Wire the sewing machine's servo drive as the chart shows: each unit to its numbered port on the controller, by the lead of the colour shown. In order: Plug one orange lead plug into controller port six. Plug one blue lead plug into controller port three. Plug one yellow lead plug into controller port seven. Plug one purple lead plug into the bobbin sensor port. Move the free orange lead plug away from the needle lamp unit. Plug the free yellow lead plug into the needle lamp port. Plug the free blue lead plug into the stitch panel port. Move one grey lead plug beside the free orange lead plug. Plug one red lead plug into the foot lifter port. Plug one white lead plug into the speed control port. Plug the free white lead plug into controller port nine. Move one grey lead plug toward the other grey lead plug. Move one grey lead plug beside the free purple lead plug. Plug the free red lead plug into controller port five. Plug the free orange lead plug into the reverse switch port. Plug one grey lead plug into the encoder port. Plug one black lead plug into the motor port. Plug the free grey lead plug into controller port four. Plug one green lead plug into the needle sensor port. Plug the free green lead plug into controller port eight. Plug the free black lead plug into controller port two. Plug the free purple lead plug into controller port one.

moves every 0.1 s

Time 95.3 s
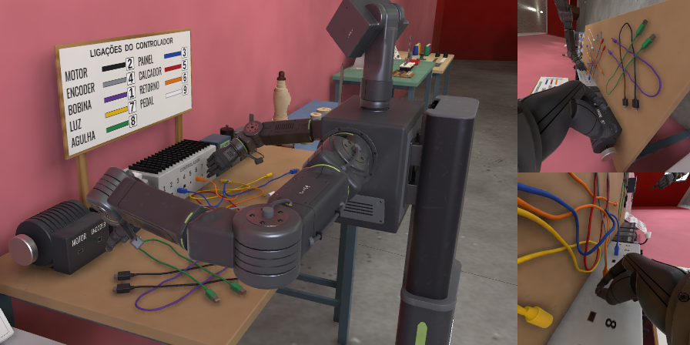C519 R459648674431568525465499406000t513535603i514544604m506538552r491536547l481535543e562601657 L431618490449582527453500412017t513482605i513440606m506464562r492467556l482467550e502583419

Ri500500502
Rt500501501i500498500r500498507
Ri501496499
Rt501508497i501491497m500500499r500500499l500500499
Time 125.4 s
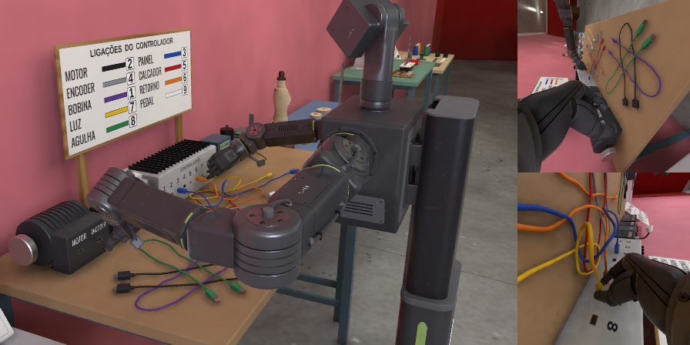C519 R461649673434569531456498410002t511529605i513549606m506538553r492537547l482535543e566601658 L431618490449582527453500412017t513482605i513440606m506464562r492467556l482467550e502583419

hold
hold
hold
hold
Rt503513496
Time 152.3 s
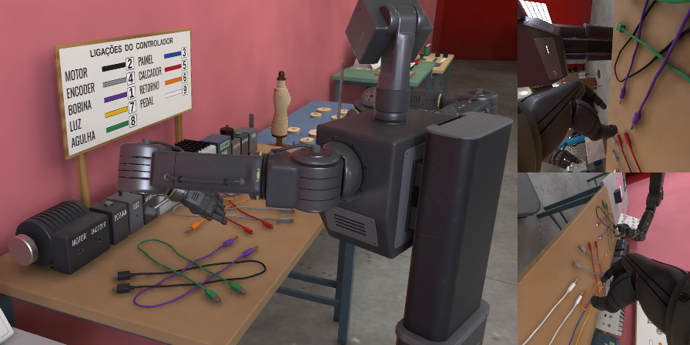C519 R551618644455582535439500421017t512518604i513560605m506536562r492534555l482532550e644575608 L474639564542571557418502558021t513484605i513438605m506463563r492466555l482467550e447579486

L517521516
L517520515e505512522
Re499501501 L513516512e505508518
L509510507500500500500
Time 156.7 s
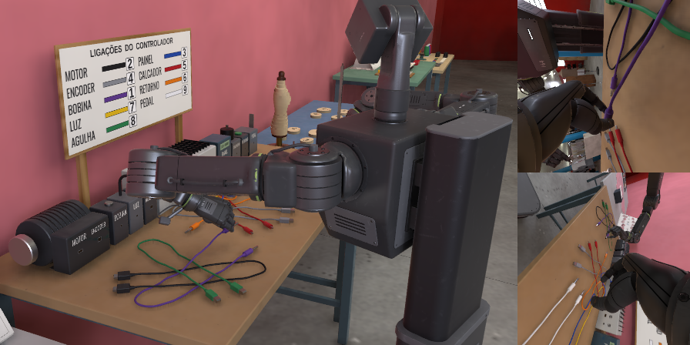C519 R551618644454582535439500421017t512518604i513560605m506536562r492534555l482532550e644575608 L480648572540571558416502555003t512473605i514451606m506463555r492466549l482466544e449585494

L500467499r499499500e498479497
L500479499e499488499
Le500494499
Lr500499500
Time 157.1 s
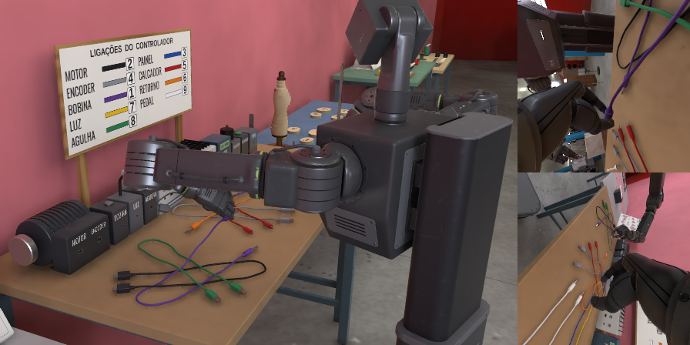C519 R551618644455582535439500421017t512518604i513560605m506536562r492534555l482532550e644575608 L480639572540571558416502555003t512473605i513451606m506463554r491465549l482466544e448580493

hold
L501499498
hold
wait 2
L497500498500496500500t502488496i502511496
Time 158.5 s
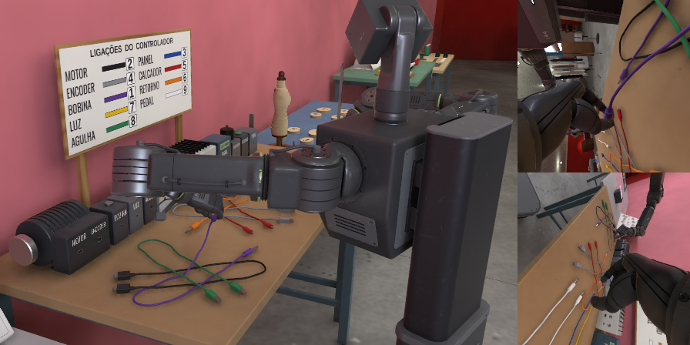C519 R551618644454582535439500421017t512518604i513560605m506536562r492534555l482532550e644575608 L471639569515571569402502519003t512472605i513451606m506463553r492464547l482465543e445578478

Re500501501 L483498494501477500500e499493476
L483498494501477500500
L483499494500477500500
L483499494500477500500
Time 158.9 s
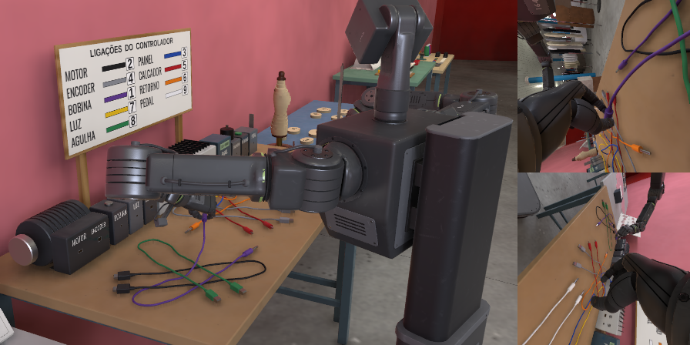C519 R551618644454582535439500421017t512518604i513560605m506536562r492534555l482532550e644575608 L465638568496571571400502493003t512472605i513451606m506463553r492464547l482465543e445576470

L483499495500477500500
L484498495500476500500
L483498495500476500500
L484498495500477500500t501487496i502514495m500499499r500500499
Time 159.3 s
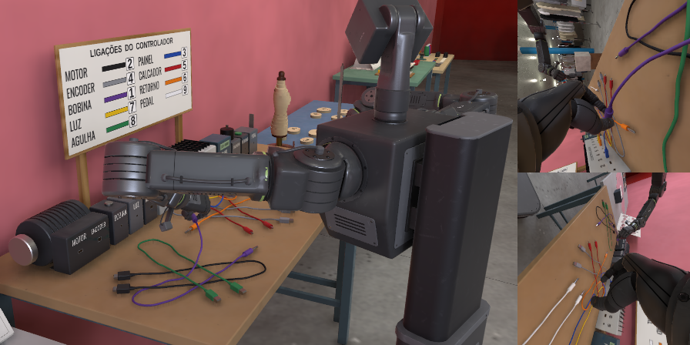C519 R551618644455582535439500421017t512518604i513560605m506536562r492534555l482532550e644575608 L458638566477571567406502466003t512472605i513451606m506463553r492464547l482465543e446573465

L484499495500477500500t501485495i503516494
L484499495500477500500t501483494i503518493
L483499495500477500500t502480493i504520492
L483498496500477500500t503478491i504522490
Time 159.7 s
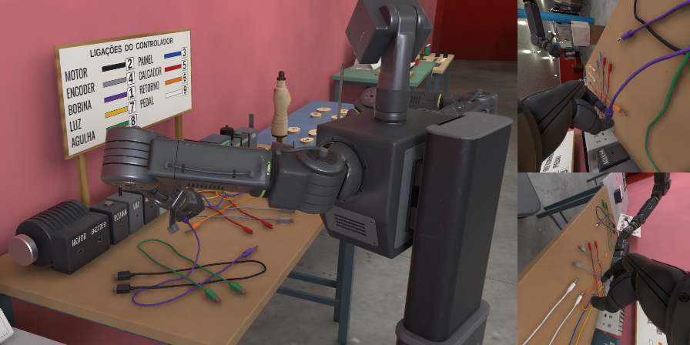C519 R551618644455582535439500421017t512518604i513560605m506536562r492534555l482532550e644575608 L452638565461571559418502443003t512472605i513451606m506462553r492464547l482465543e447567464

L483498496500477501500t504476490i505524489
L482498496500476501500t503477490
L483498496500476501500e503483513
L482499496500476500500e502489511
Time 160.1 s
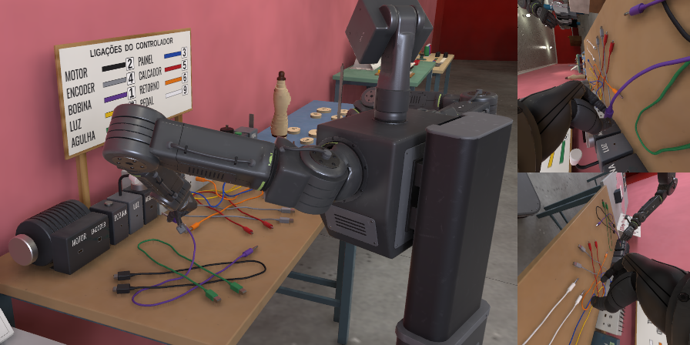C519 R551618644455582535439500421017t512518604i513560605m506536562r492534555l482532550e644575608 L446638564447571546436502423002t512471604i513451606m506462553r492464547l482465543e448559468

L482500496500477500500e501494510
L480503499500480500500e500500511
L477507503499483501500e498508512
L472514512499488501500e495521513
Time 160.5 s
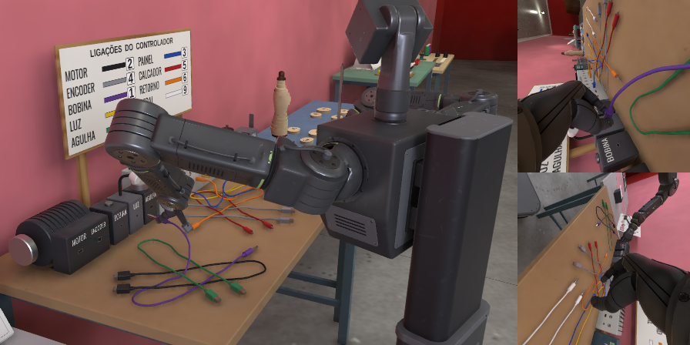C519 R551618644455582535439500421017t512518604i513560605m506536562r492534555l482532550e644575608 L440638563438571534454502411002t512471604i513451606m506462553r492464547l482465543e448559472

L469520518e494530515
L472520518e495530513
L479516515e496528507
L487509509501500500500
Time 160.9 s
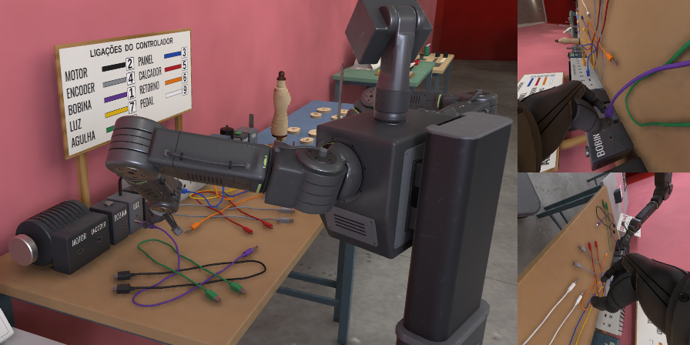C519 R551618644455582535439500421017t512518604i513560605m506536562r492534555l482532550e644575608 L429645569435571528462501408002t512471604i513451606m506462553r492464547l482465543e446568476

L494505504
L497502501t503481493i504521491
Lt502487496i502515495
L499500500t502489497i502512496
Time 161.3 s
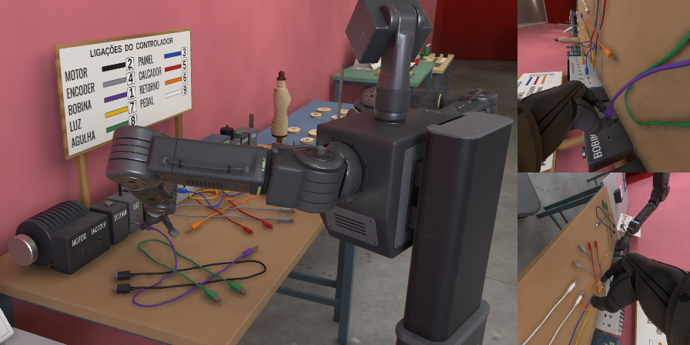C519 R551618644454582535439500421017t512518604i513560605m506536562r492534555l482532550e644575608 L428646570435571528461501408003t512471604i513451606m506462553r492464547l482465543e446571476

hold
hold
hold
L495501499500499498500
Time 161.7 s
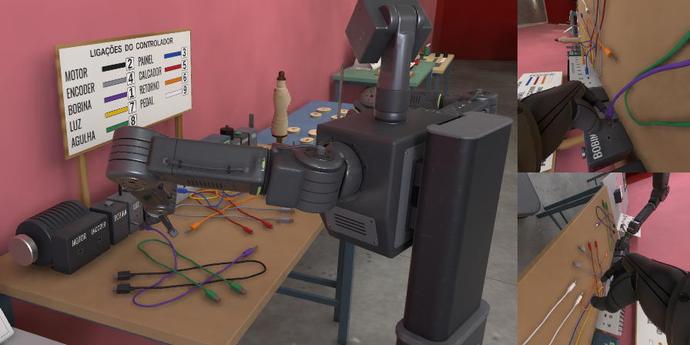C519 R551618644455582535439500421017t512518604i513560605m506536562r492534555l482532550e644575608 L428646570435571528461502408003t512472605i513451606m506462553r492464547l482465543e446571476

L490503499499499497500
L486505500498498495500
L486505500498498495500
L489503500
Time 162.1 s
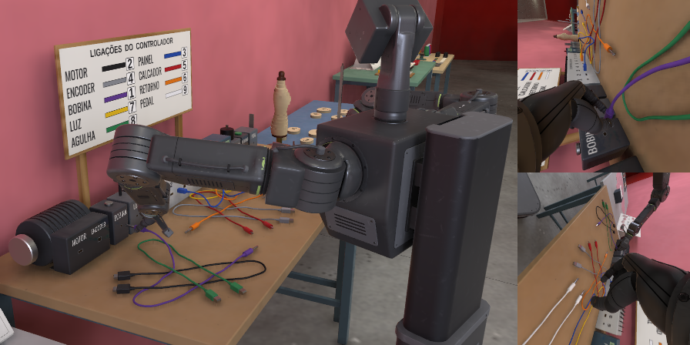C519 R551618644455582535439500421017t512518604i513560605m506536562r492534555l482532550e644575608 L424648570438574526463502407003t512472605i513451606m506462553r492464547l482465543e446570478

hold
hold
hold
hold
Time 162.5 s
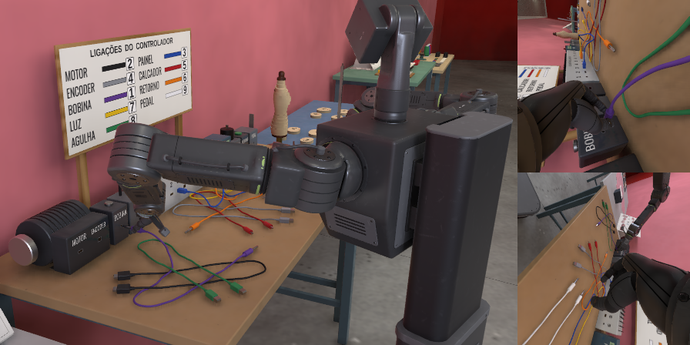C519 R551618644455582535439500421017t512518604i513560605m506536562r492534555l482532550e644575608 L422649571439575525464502407003t512472605i513451606m506462553r492464547l482465543e446570479

L498500499
L497500499
L495500500
L494499501
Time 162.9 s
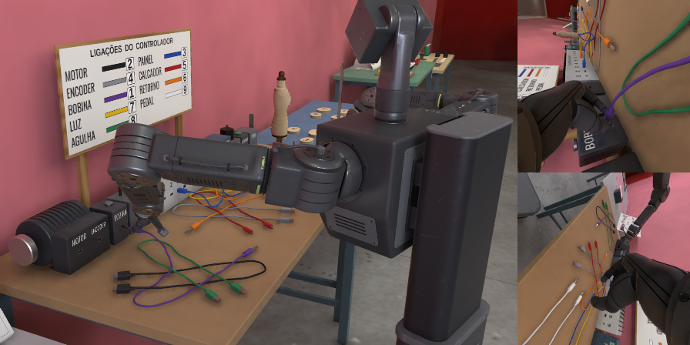C519 R551618644455582535439500421017t512518604i513560605m506536562r492534555l482532550e644575608 L421649571439575525464502407003t512472605i513451606m506462553r492464547l482465543e446571479

L495499501
hold
hold
hold
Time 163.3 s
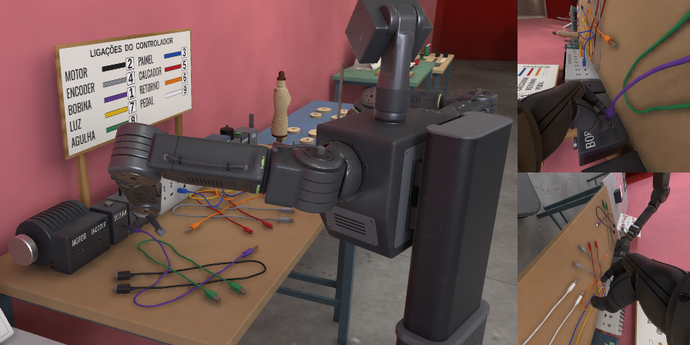C519 R551618644455582535439500421017t512518604i513560605m506536562r492534555l482532550e644575608 L420649571439575525464502407003t512472605i513451606m506462553r492464547l482465543e446570480

L500498499t503485495i503514495
L499497500500501500500t503482494i503516494
L496497501i503517493
L494498502
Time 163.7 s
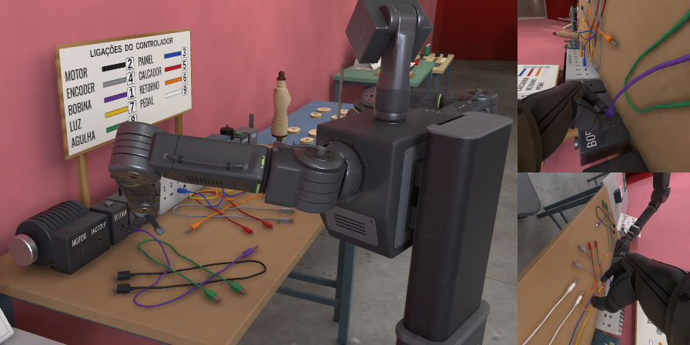C519 R551618644455582535439500421017t512518604i513560605m506536562r492534555l482532550e644575608 L419648571439575526463502407003t513472605i516451606m506462553r492464547l482465543e446570480

L492499503
L492499503
L491500503t501480493i499519492
L489500504t501477490i499522489
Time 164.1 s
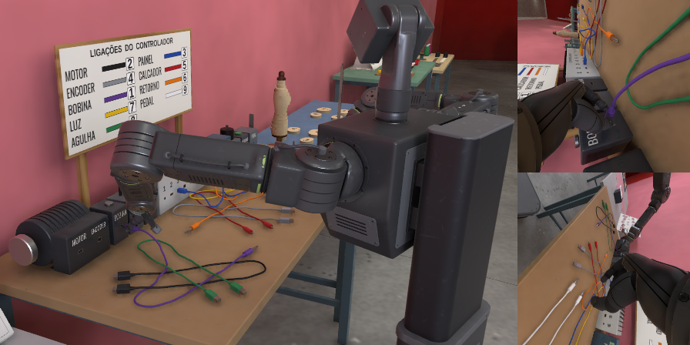C519 R551618644454582535439500421017t512518604i513560605m506536562r492534555l482532550e644575608 L417648572440575526463502407003t514472605i514451606m506462553r492464547l482465543e446570481

L488501504t502474488i502525487
L488500503t503471486i506526486
L487500504t502467483i505528484
L486500504t502464481i507530482
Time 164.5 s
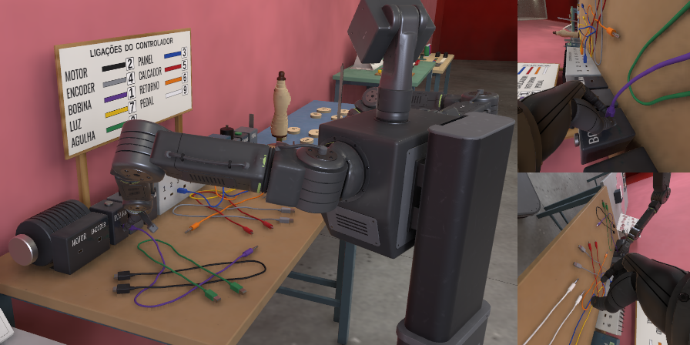C519 R551618644454582535439500421017t512518604i513560605m506536562r492534555l482532550e644575608 L415648574440576526462502407003t517472605i514453605m506462553r492464547l482465543e446570483

L488501503500499500500t501465481
Lt500466482i506530482
hold
hold
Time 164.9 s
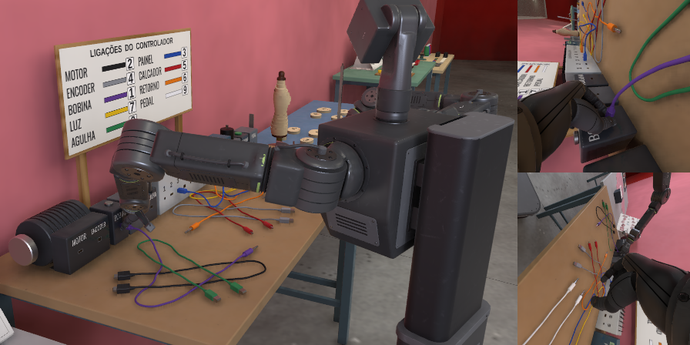C519 R551618644454582535439500421017t512518604i513560605m506536562r492534555l482532550e644575608 L414648574440576525463502407003t516472605i514453605m506462553r492464547l482465543e447570484

hold
L499501499
L501501498
L502500497
hold
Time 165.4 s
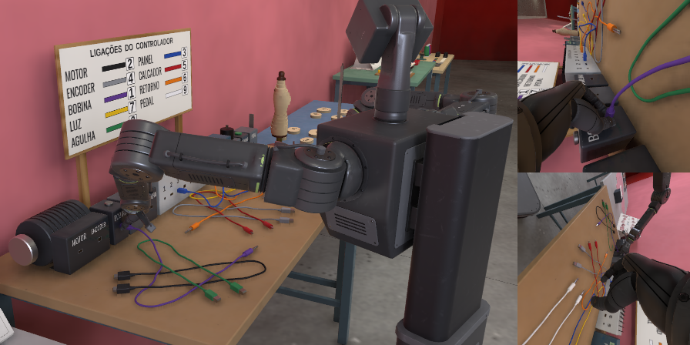C519 R551618644455582535439500421017t512518604i513560605m506536562r492534555l482532550e644575608 L414648574440576525463502407002t515472605i514453605m506462553r492464547l482465543e446570484

L501500498t500466482
hold
Lt499472487i505525487
Lt498481493i503517493m500500499l500500499
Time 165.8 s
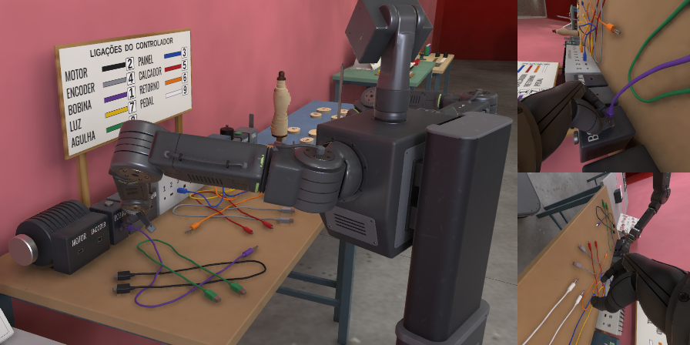C519 R551618644455582535439500421017t512518604i513560605m506536562r492534555l482532550e644575608 L414648574440576525463502407003t513472605i513452606m506462553r492464547l482465543e446570483

Li503515494
Lt499482493i503516494
Lt499480492i502518492m500500501
Lt500484494i501515494m500500501
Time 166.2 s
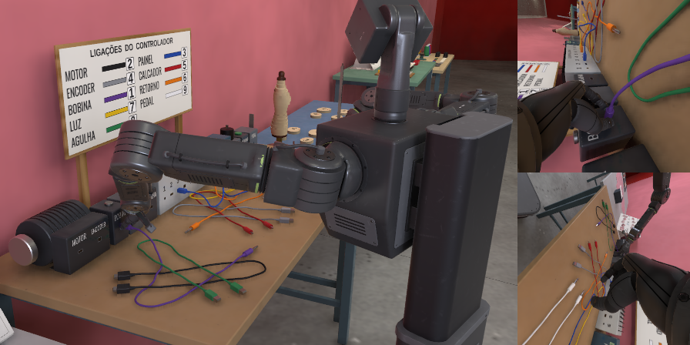C519 R551618644455582535439500421017t512518604i513560605m506536562r492534555l482532550e644575608 L414648573440576525463502407001t512471604i520452606m506462552r492464547l481465542e446570483

Lt500495499i498507498m500500501
Lt501502500i495498500m500500499
Lt502503501i498498500m500500499
Lt502502500i499498499
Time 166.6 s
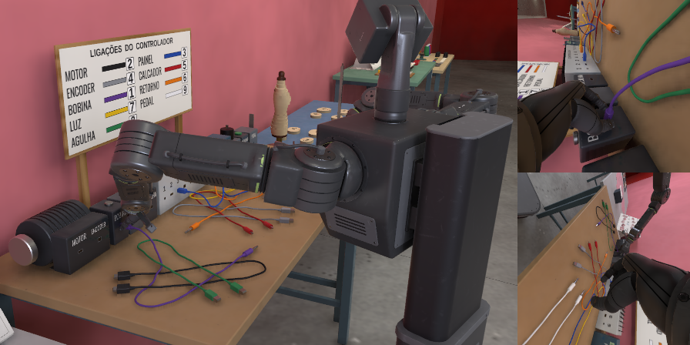C519 R551618644455582535439500421017t512518604i513560605m506536562r492534555l482532550e644575608 L414648574440576525463502407006t513474605i515450606m506462552r492464547l481465542e446570483

Lt501502500i499498500
Lt500505500i499494500m500501502r500501501l500500501
Lt500509500i499490500m500501505l500501503
Lt500506499i499492499r500501504l501502505
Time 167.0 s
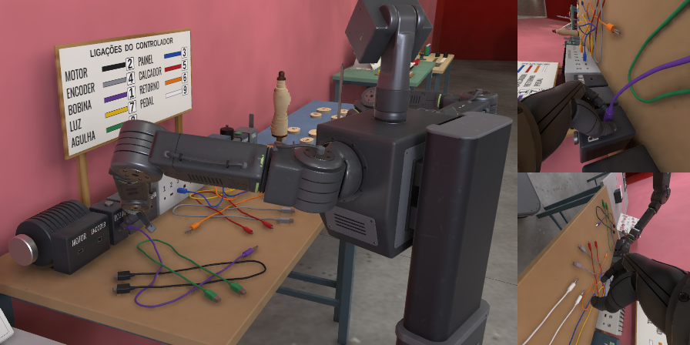C519 R551618644455582535439500421017t512518604i513560605m506536562r492534555l482532550e644575608 L414648574440576525463502407013t513479605i514444606m506463554r492465547l481465543e446570483

Li499495499m499500505l501501503
Li499499500m499500505r500501506l501502503
Li499500500m500500505r500501504l501501503
Lt500500501m500501504r500501504
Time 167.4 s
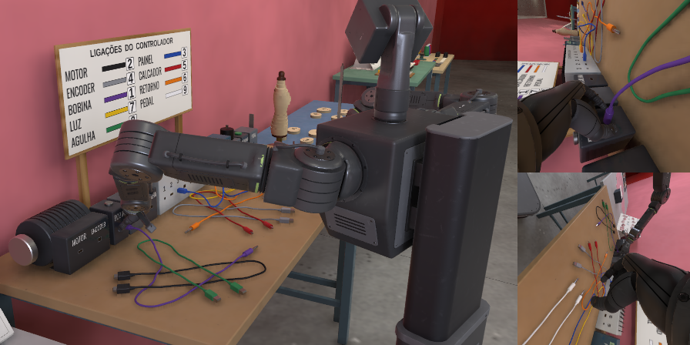C519 R551618644455582535439500421017t512518604i513560605m506536562r492534555l482532550e644575608 L414648574440576525463502407018t513482604i513440605m505463560r492466553l482468548e446570483

L502495498m500500502
L505490497m500500501l500500501
L510482494
L517476491
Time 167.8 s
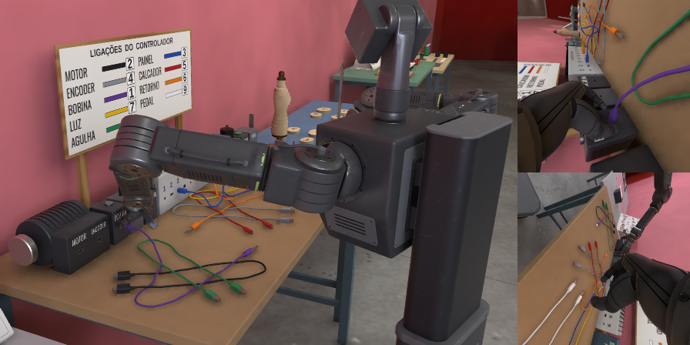C519 R551618644455582535439500421017t512518604i513560605m506536562r492534555l482532550e644575608 L416645573439575525463502407018t513482605i513440605m505463562r492466555l482468549e447568482

L527469487
R499499498 L535465483
R492500494500503499500 L539463479500501500500e506470473
R482503489499508499500 L538464473499502499500e506476464
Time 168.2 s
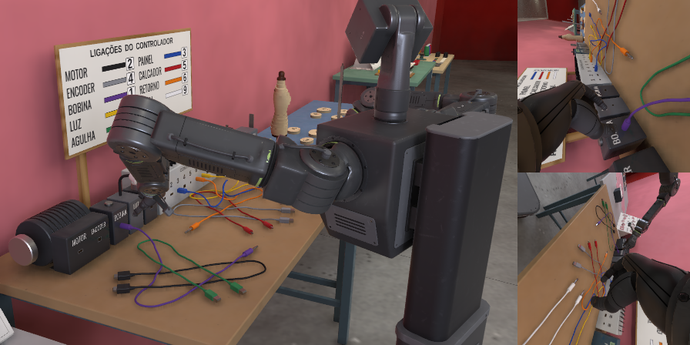C519 R549618644456582535438500422017t512518604i513560605m506536562r492534555l482532550e644575608 L427633568439575526463502407018t513482605i513440605m505463562r492466555l482468550e448558476

R468506481498514497500 L526470462499505498500e507483454
R457508476497518497500 L512477452498509498500e508491444
R454507474496519497500 L501485448498511498500e509503439
R455506474496518498500 L495489451498511498500e509514441
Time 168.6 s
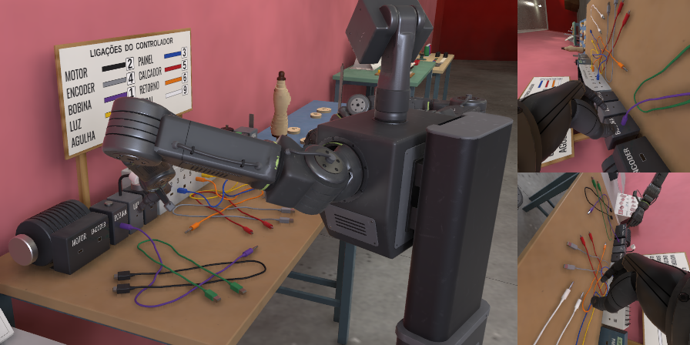C519 R537621637466585540424500435017t512518604i513560605m506536562r492534555l482532550e639579612 L432626553443577529455500411018t513482605i513440605m505463562r492466555l482468550e450555458

R457506476497517498500 L493490453499510497500e511523441
R454507475496519498500 L493489449499511497500e515539438
R450508473496521498500 L493489443498514497500e521548435
R446508470495523499500e442535520 L492488438498516497500e526552439
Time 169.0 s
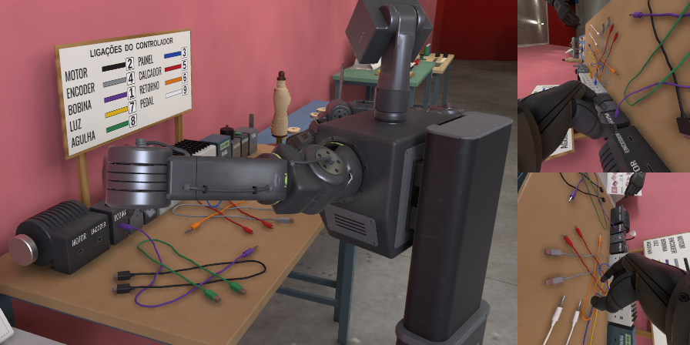C519 R524624630476588541413500450017t512518604i513560605m506536562r492534555l482532550e627587619 L429623539448578533446500416018t513482605i513440605m505463562r492466555l482468550e455565437

R444508470496524499500e435536517 L491488435498516497500e529544449
R443509470495524499500 L490487434498516497500
R444509471495524500500 L490487437498514497500
R444509471495524500500 L492489447498512498500
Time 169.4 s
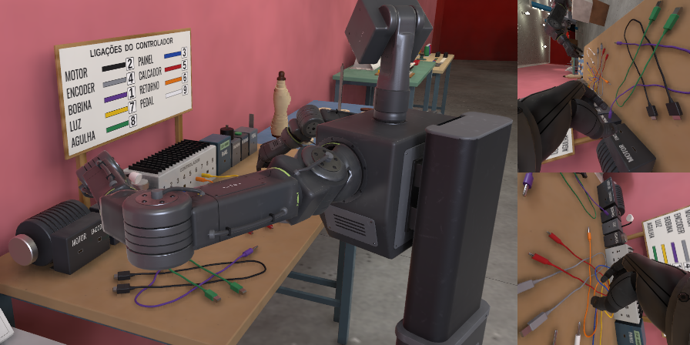C519 R504627619490591540402499478017t512518604i513560605m506536562r492534555l482532550e605598624 L426619516458581541431500428018t513482605i513440605m505463562r492466555l482468550e465578421

R445510470495524500500e424512499 L494492460498509498500
R445510470495524500500e424497497 L497495476
R445510471495523500500e426484495
R445510471495523501500e427479490 L500499496500501500500
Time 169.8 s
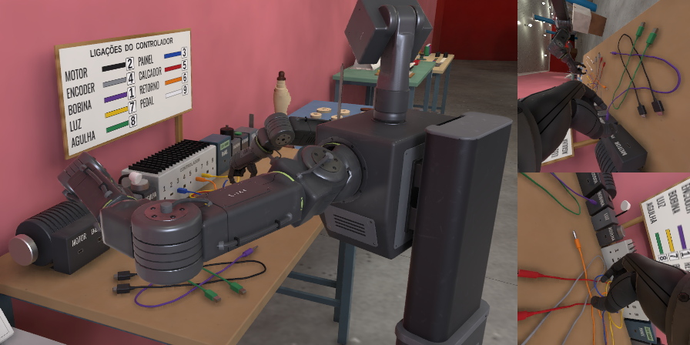C519 R485631609501594535400499505017t512518604i513560605m506536562r492534555l482532550e580600623 L425618508461582542426500433018t513482605i513440605m505463562r492466555l482468550e469581418

R446510471495523501500e428476484
R446512472495523502500e429472478
R447515472495521502500e434474473
R450523474496518502500e438477468
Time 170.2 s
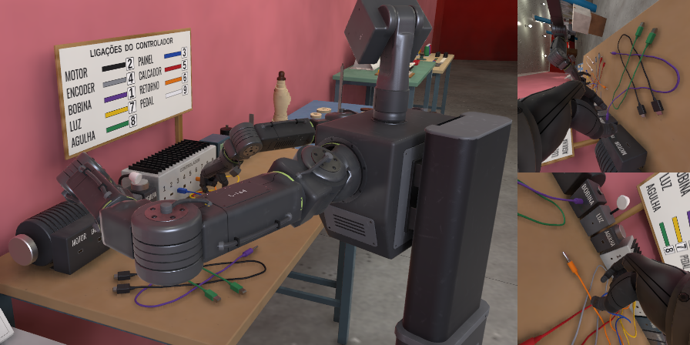C519 R467636599508596528405499530017t512518604i513560605m506536562r492534555l482532550e557592616 L425618508461582543426500433018t513482605i513440605m505463562r492466555l482468550e469581418

R455529476497514502500e445483465
R464528482499510502500e457492468
R475522487499507502500
R486514493
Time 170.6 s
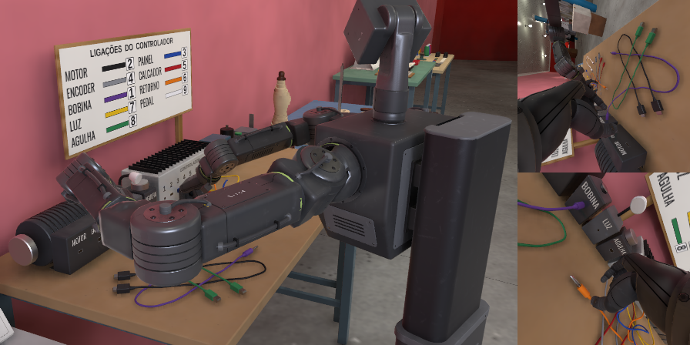C519 R455645593510597524409499541017t512518604i513560605m506536562r492534555l482532550e542588606 L425618508462582543426500433018t513482605i513440605m505463562r492466555l482468550e469581418

R493508496
hold
R500502499
hold
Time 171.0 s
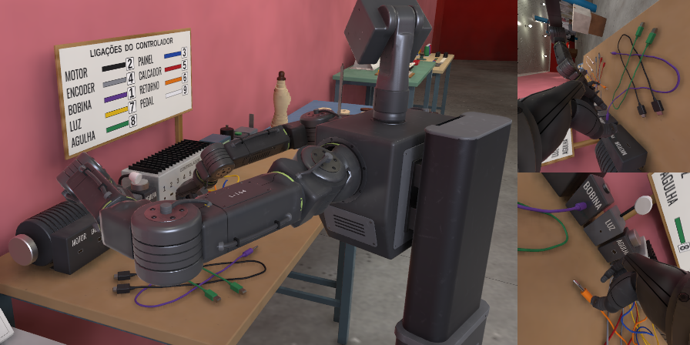C519 R454646592509597524409498542017t512518604i513560605m506536562r492534555l482532550e540589604 L425618508462582543426500433018t513482605i513440605m505463562r492466555l482468550e469581418

R501500500
hold
hold
R501499500
hold
hold
L503499501
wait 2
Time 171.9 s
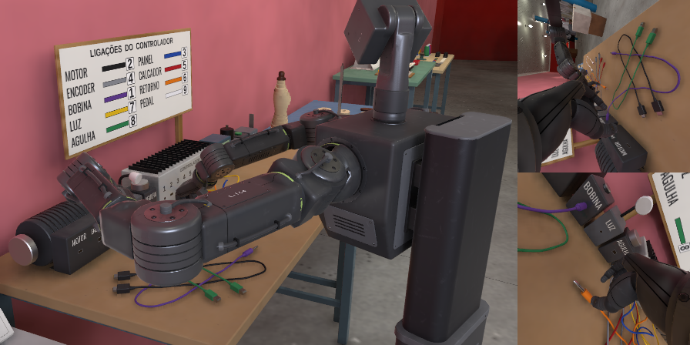C519 R454646592509597524409498542017t512518604i513560605m506536562r492534555l482532550e539590604 L425618508462582543426500433018t513482605i513440605m505463562r492466555l482468550e469581418

hold
hold
R503506502500501500500
R504513504500502500500
R505520506500503500500
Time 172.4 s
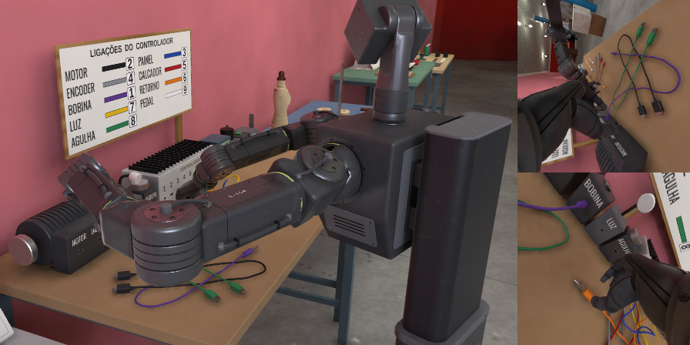C519 R454648593510597524409498542017t512518604i513560605m506536562r492534555l482532550e540590604 L425618508462582543426500433018t513482605i513440605m505463562r492466555l482468550e469581418

R505522507500504500500
R505522506500504500500
R504520505
R504514504500502500500
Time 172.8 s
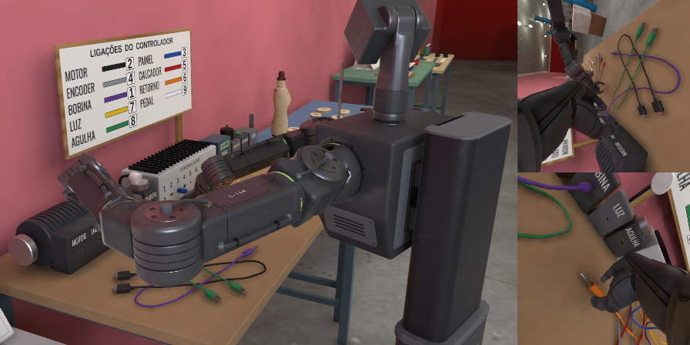C519 R455655595511597524411499546017t512518604i513560605m506536562r492534555l482532550e540595603 L425618508462582543426500433018t513482605i513440605m505463562r492466555l482468550e469581418

R503508502
hold
hold
hold
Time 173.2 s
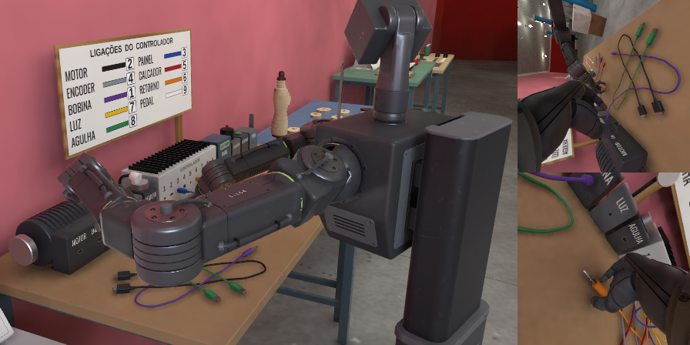C519 R456657595511597523412499547017t512519604i513561605m506536562r492534555l482532550e540596603 L425618508462582543426500433018t513482605i513440605m505463562r492466555l482468550e469581418

hold
Rt500504501i500495500
R501500501
Ri500494500
R501500501t500507500i500494500
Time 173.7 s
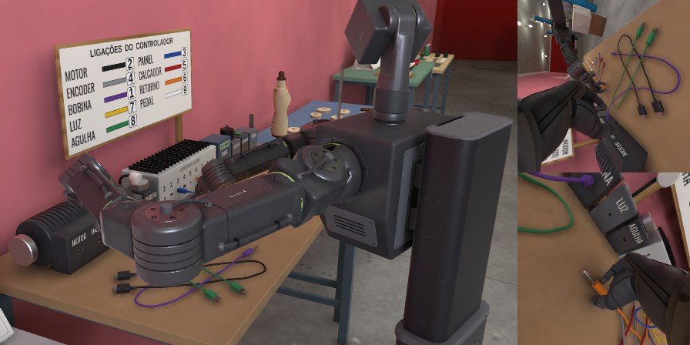C519 R456657595511597523412499547013t512520605i513555606m506536562r492534555l482532550e540596603 L425618508462582543426500433018t513482605i513440605m505463562r492466555l482468550e469581418

Rt501507499i501494500
Rt501508499i501494500
Rt501507499i500494500
Ri501494500
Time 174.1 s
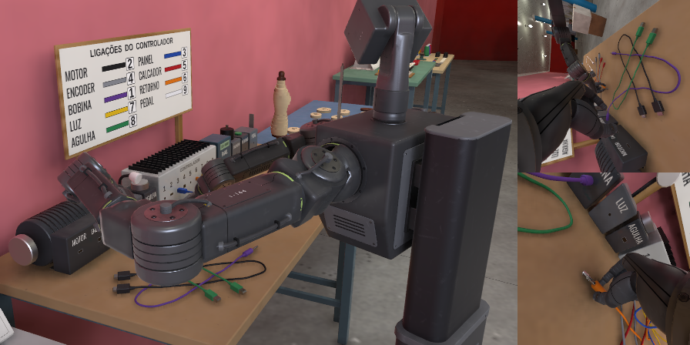C519 R455657596511597523412499547004t512527605i513551606m506536562r492534555l482532550e540596603 L425618508462582543426500433018t513482605i513440605m505463562r492466555l482468550e469581418

Rt501503499i501495498
Rt501508497i502490496m500501499r500500499l500501499
R502500500t502514495i503484493m500500497r500500497l501500498
R504494498500499500500t502520492i503480491
